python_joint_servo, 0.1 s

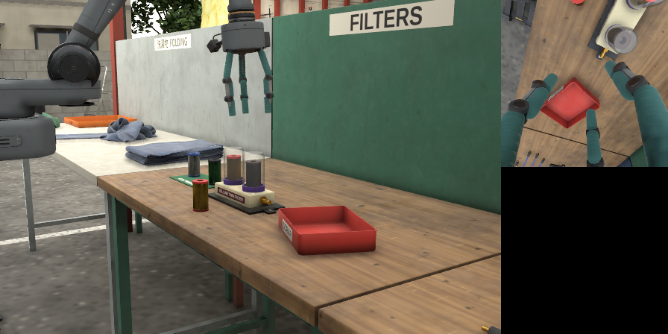R joints 21 -6 23 89 -25 76 -13, 577 -176 264, 4 -7 -100, 38 92 -5, 82. Torso joints 844. Camera -85 -1258 357, 52 84 -18, 85 -53 0
arm.servo_j([0.369, -0.105, 0.393, 1.560, -0.443, 1.335, -0.221])
arm.gripper.move(0.082)
torso.move(0.844)

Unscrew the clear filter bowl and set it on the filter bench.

arm.servo_j([0.280, -0.025, 0.451, 1.528, -0.416, 1.316, 0.234])
